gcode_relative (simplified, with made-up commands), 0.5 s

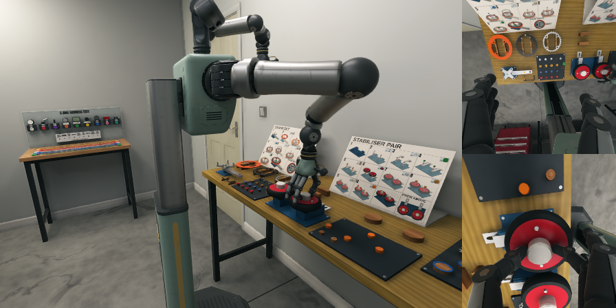R 377 -237 97, -3 0 -100, -99 -11 3, 36, tips 0 -27 144, 23 75 147, 0 27 146, -23 74 147. L 431 224 529, 0 0 -100, 0 -100 0, 126, tips 0 76 145, 23 -74 147, 0 -74 147, -23 -74 147. Base. Camera -208 -980 495, 34 91 -24, 93 -36 -3

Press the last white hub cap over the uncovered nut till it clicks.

T1 G91 G1 X0.0 Y0.0 Z0.0 A0.0 B0.0 C0.0 S49.1
T1 M100 (thumb) 0.0 -7.6 0.9
T1 M100 (index) 0.0 22.8 -14.2
T1 M100 (middle) 0.0 5.7 1.8
T1 M100 (ring) 0.0 23.1 -13.6
T2 G91 G1 X0.0 Y0.3 Z0.0
